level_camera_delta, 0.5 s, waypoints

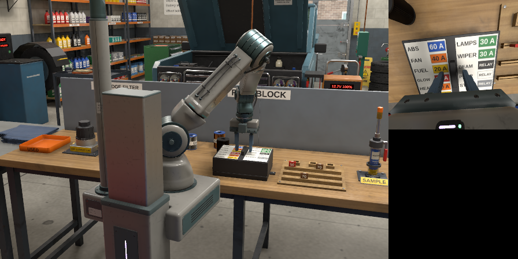R 201 524 1610, 1 100 2, 95 0 -30, 45. Base. Camera 615, 0 27 96, 100 0 0

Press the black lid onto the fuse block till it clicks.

R501468499499499499500 B500500500
